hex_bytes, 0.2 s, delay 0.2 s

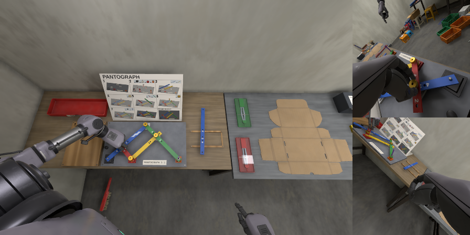R 273 773 -137, 0 100 0, -18 0 98, 0, tips 33 78 95, 26 110 121, 5 40 64, -11 37 59, -27 36 54. L -305 888 195, -1 100 0, -90 -1 44, 17, tips 14 -30 124, 22 -62 125, 5 -61 125, -12 -42 56, -28 -40 51. Base. Head 35 68. Camera 939, 0 93 38, 100 0 0

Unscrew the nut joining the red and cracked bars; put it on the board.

800800800800800800FFF80080080080080080080080080080080080080080080080781180A7E97F8391FAC800800800800800800800800800800800800800800800800800800800800
